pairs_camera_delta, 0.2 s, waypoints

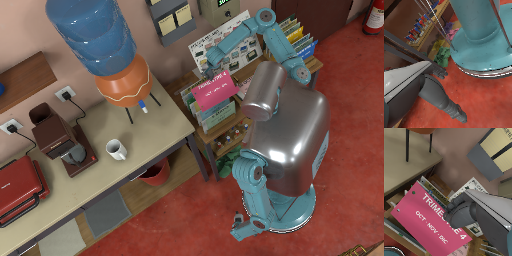R 102 -247 1625, 31 64 71, -47 -55 69, 0, tips 18 52 118, 22 63 127, 4 61 126. L 284 567 1854, 18 59 79, 4 80 -60, 96, tips 15 12 123, 21 -106 124, 4 -106 125. Base. Camera 2327, -17 -47 -87

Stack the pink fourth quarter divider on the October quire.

R: position x=+28 y=-26 z=+19 rotation rx=-7.4 ry=+5.0 rz=-1.2 thumb thumb_x=+1 thumb_y=+8 thumb_z=-4 index index_x=+0 index_y=-5 index_z=-1 middle middle_x=+0 middle_y=-3 middle_z=-1 | L: position x=+0 y=+0 z=+0 thumb thumb_x=+0 thumb_y=+0 thumb_z=+0 | base forward=+0 left=+0 turn_left=+0.0
